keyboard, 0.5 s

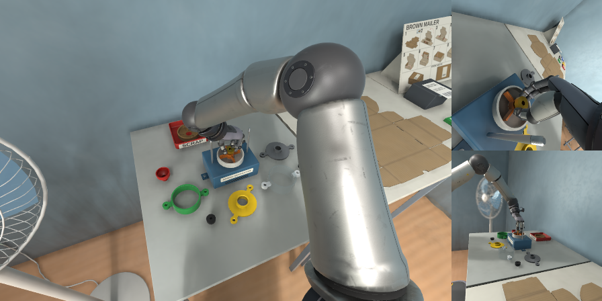R 14 482 445, 1 100 1, 87 -1 49, 19, tips 12 22 104, 20 53 105, 5 54 105, -8 36 47. Base. Head -22 48. Camera 580, 0 74 67, 100 0 0

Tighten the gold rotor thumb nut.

> a1 f1 e18 x16 thumb 0 -2 2 index 0 0 1 middle 0 -1 -1
